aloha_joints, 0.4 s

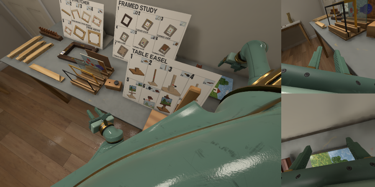R joints -4 49 42 60 61 -82 32, 261 -784 874, 21 -31 -93, -84 -55 0, 90. L joints 8 10 -62 87 -47 -89 -86, 421 83 851, 95 26 -18, 14 -86 -49, 31. Torso joints 398. Base. Head -30 60. Camera 104 -34 1418, 43 -25 -87, -50 -87 0
[0.148, 0.176, -1.085, 1.515, -0.829, -1.547, -1.501, 0.29, -0.064, 0.850, 0.727, 1.052, 1.061, -1.424, 0.557, 0.81, 0.398, 0.000, 0.000, 0.000, -0.524, 1.048]

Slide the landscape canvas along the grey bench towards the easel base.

[0.148, 0.175, -1.085, 1.514, -0.829, -1.547, -1.501, 0.29, -0.023, 0.839, 0.685, 0.973, 1.021, -1.341, 0.499, 0.81, 0.398, 0.000, 0.000, 0.000, -0.523, 1.048]
